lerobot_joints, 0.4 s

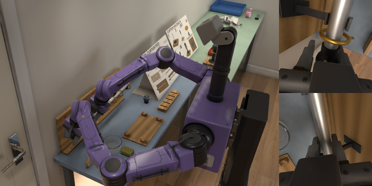R joints 111 0 64 70 -60 -80 6, 601 48 146, 37 -3 -93, 92 -8 37, 27. L joints 78 44 106 90 -83 -97 -21, 628 210 125, 36 -3 -93, -93 7 -37, 46. Torso joints 705. Base. Camera -23 1049 1073, 30 -78 -55, -92 -38 4
{"right_j1.pos": 111.0, "right_j2.pos": 0.2, "right_j3.pos": 64.4, "right_j4.pos": 70.3, "right_j5.pos": -59.7, "right_j6.pos": -79.7, "right_j7.pos": 5.9, "right_grip.pos": 29, "left_j1.pos": 78.1, "left_j2.pos": 44.2, "left_j3.pos": 105.7, "left_j4.pos": 90.2, "left_j5.pos": -82.7, "left_j6.pos": -96.9, "left_j7.pos": -20.6, "left_grip.pos": 49, "t1.pos": 704.5, "forward.pos": 0.0, "left.pos": 0.0, "turn_left.pos": 0.0}

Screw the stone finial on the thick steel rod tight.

{"right_j1.pos": 111.0, "right_j2.pos": 0.2, "right_j3.pos": 64.4, "right_j4.pos": 70.5, "right_j5.pos": -59.8, "right_j6.pos": -79.6, "right_j7.pos": 6.0, "right_grip.pos": 29, "left_j1.pos": 79.4, "left_j2.pos": 46.6, "left_j3.pos": 105.2, "left_j4.pos": 94.2, "left_j5.pos": -81.1, "left_j6.pos": -98.1, "left_j7.pos": -18.4, "left_grip.pos": 49, "t1.pos": 704.6, "forward.pos": 0.1, "left.pos": 0.0, "turn_left.pos": 0.0}
